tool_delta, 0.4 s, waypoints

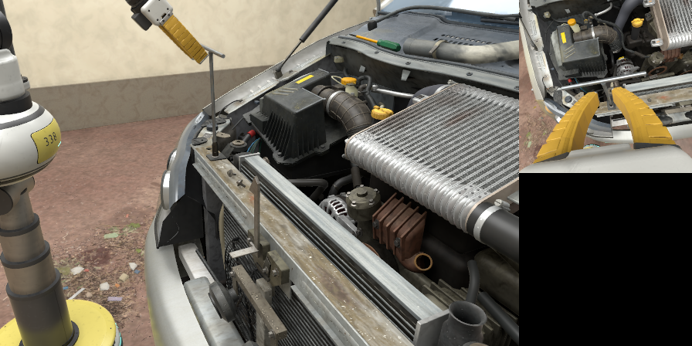R -139 191 1027, 59 75 28, 43 0 -90, 26. Camera 1480, 0 43 90, 100 0 0

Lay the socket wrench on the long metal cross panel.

R509500541500500500499
